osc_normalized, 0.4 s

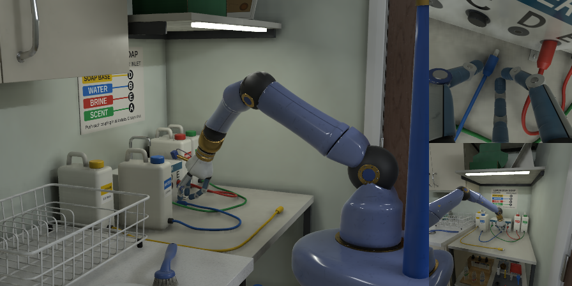R 685 -232 920, 45 -9 -89, -20 -98 0, 22, tips 0 -37 146, 9 5 147, -9 5 146. Camera -163 1237 1389, 45 -88 -17, -89 -45 -1

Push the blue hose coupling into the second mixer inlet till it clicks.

[0.001, -0.004, -0.122, 0.000, 0.002, 0.009, 0.68, 0.000, 0.000, 0.000, 0.000, 0.000, 0.000, 0.000, 0.000, 0.000]
